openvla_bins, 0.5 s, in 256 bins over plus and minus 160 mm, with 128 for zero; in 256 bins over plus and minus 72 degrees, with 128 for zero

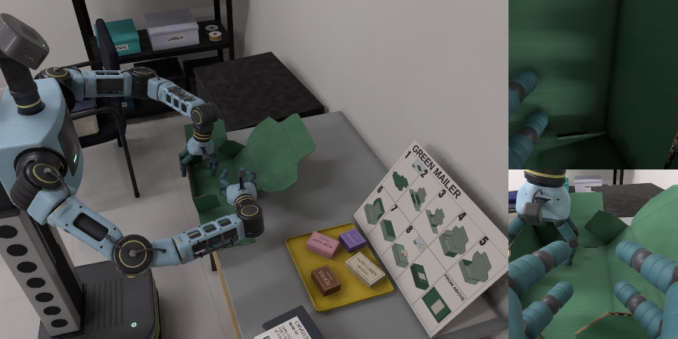R -57 22 1349, -22 -50 84, 97 -15 17, 33, tips 19 -25 131, 19 25 131, -19 25 131, -19 -25 131. L -193 0 1526, -18 77 60, -94 3 -33, 81, tips 19 48 130, 19 -49 131, -19 -46 131, -19 48 131. Base. Camera 1815, -2 -75 -66

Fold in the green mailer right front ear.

129 128 128 128 128 127 77 128 128 128 128 128 128 128 128 128 128 128 128 128 128 128 128 128 128 151 128 128 129 128 130 128 128 128 128 128 128 128 128 128 128
